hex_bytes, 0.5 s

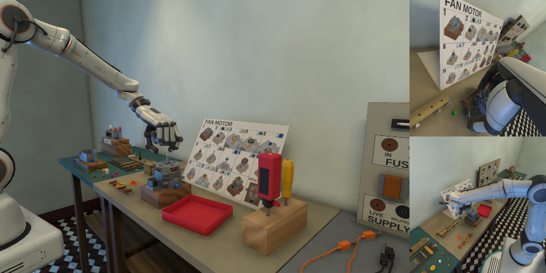R -163 223 929, 4 100 -5, 94 -5 -34, 28, tips 22 29 161, 24 94 156, 9 62 106, -14 58 94, -30 55 85. Base. Camera 366, 0 17 99, 100 1 0

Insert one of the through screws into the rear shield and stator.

9846D694C7A872057DF2980E8A78048137B680C800800800800800800800800800800800800
